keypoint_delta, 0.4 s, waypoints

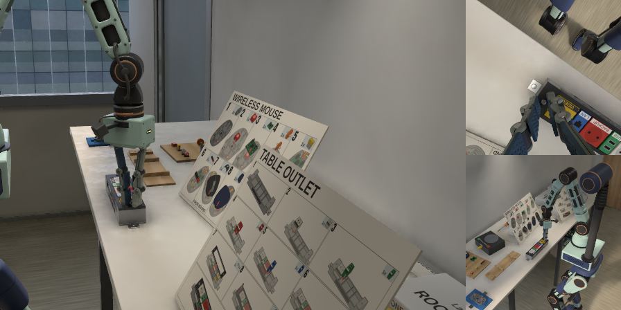R -211 438 1178, 1 100 0, -93 1 37, 15. Base. Camera 502, 1 27 96, 100 -3 0

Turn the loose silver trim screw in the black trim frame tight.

R500500501497500530501500469 B500501500
